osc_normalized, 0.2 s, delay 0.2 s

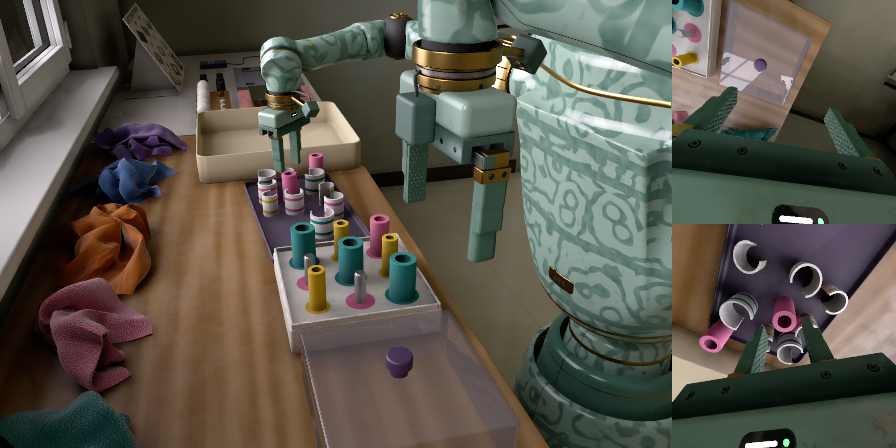R 491 -475 93, -1 -1 -100, 80 60 -1, 43. L 528 229 309, 0 0 -100, 0 100 0, 110. Base. Camera 774 638 552, -29 -83 -47, -94 34 -2

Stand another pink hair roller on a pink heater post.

[0.003, -0.001, -0.047, 0.000, 0.000, 0.000, 0.22, 0.000, 0.000, 0.000, 0.000, 0.000, 0.000, -1.00, 0.000, 0.000, 0.000]
